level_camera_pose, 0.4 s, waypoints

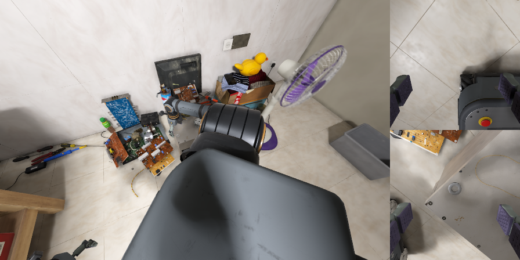R -121 713 502, 0 100 0, 39 0 92, 104. L -426 695 -129, 0 100 0, 39 0 92, 106. Camera 788, 0 82 57, 100 0 0
R470678376500600500539500592104 L394674218500600500539500592106

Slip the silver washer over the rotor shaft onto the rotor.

R470691376500600501539499592049
